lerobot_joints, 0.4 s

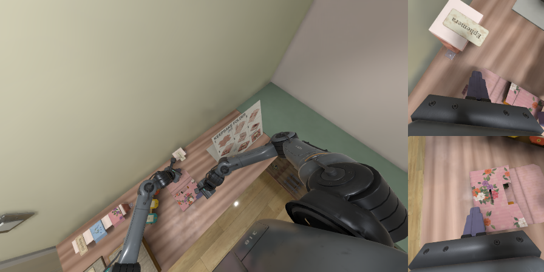R joints 21 40 -79 98 -30 -18 -160, 254 -39 41, 0 59 -80, 100 1 0, 0. L joints 26 12 -54 71 -44 -38 -154, 448 -37 52, 16 -41 -90, -93 -36 0, 0. Torso joints 691. Base. Camera 207 -41 923, 33 -29 -90, -65 -76 0
{"right_j1.pos": 21.3, "right_j2.pos": 40.5, "right_j3.pos": -78.6, "right_j4.pos": 98.1, "right_j5.pos": -30.0, "right_j6.pos": -17.6, "right_j7.pos": -160.0, "right_grip.pos": 0, "left_j1.pos": 25.5, "left_j2.pos": 12.3, "left_j3.pos": -53.6, "left_j4.pos": 70.7, "left_j5.pos": -43.8, "left_j6.pos": -38.3, "left_j7.pos": -153.6, "left_grip.pos": 0, "t1.pos": 690.7, "forward.pos": 0.0, "left.pos": 0.0, "turn_left.pos": 0.0}

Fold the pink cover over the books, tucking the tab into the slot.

{"right_j1.pos": 21.0, "right_j2.pos": 39.8, "right_j3.pos": -78.9, "right_j4.pos": 96.8, "right_j5.pos": -29.5, "right_j6.pos": -17.7, "right_j7.pos": -160.5, "right_grip.pos": 0, "left_j1.pos": 35.9, "left_j2.pos": 13.7, "left_j3.pos": -69.8, "left_j4.pos": 62.4, "left_j5.pos": -40.6, "left_j6.pos": -19.4, "left_j7.pos": -160.2, "left_grip.pos": 0, "t1.pos": 689.7, "forward.pos": 0.0, "left.pos": 0.0, "turn_left.pos": 0.0}
